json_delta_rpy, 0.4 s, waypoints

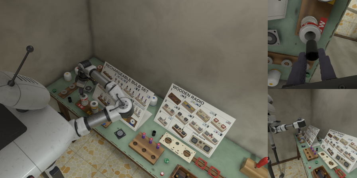R 576 212 159, -12 19 -97, -87 -50 1, 23. Base. Camera 35 -566 1199, 56 37 -74, 62 -78 7

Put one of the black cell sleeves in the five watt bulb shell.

{"arm": {"position": {"x": 3.7, "y": -4.7, "z": -6.0}, "rotation": {"roll": -0.2, "pitch": -0.3, "yaw": 0.1}, "grip": 0.00}}
